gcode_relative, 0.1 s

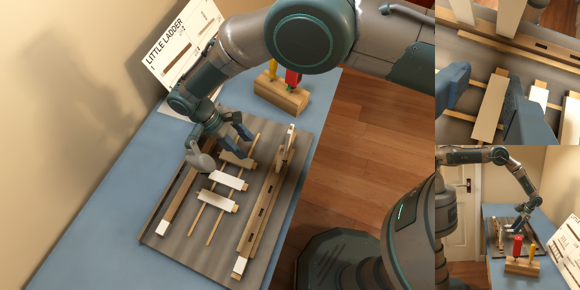R 562 94 106, -52 -17 -84, -30 95 -1, 46. Base. Camera 301 381 800, 41 -32 -85, -75 -66 -11

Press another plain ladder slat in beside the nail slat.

G91 G1 X2.4 Y3.9 Z-7.7 A-0.2 B1.5 C-0.5 S45.6
